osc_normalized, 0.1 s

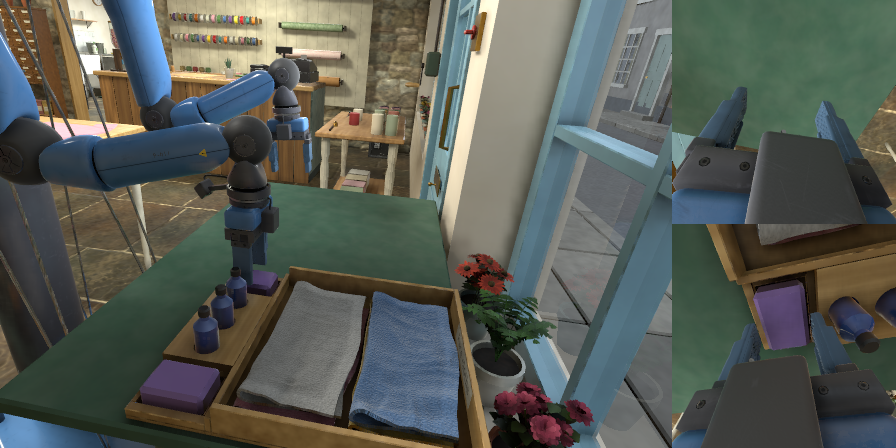R 480 -108 835, 0 0 -100, -1 -100 0, 59. L 442 280 910, 9 0 -100, -100 1 -9, 79. Base. Camera 706 -673 1189, -13 91 -40, 98 17 6

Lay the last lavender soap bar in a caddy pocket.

[-0.024, -0.001, 0.062, 0.002, -0.045, 0.000, -0.38, -0.007, -0.002, 0.021, 0.000, -0.041, -0.001, -0.75, 0.000, 0.000, 0.000]
